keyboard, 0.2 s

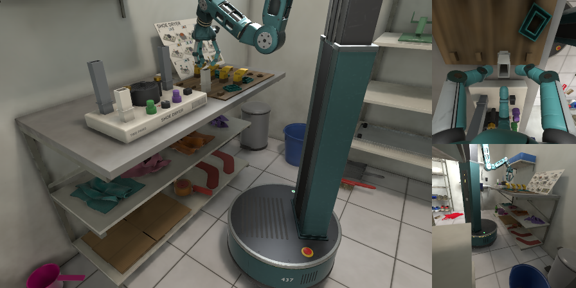R -53 261 1142, 0 100 0, 40 0 -92, 47, tips 0 -32 152, 28 16 152, -27 16 152. Base. Camera 1199, -1 50 86, 100 2 0

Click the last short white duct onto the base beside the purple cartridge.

> a1 f25 w1
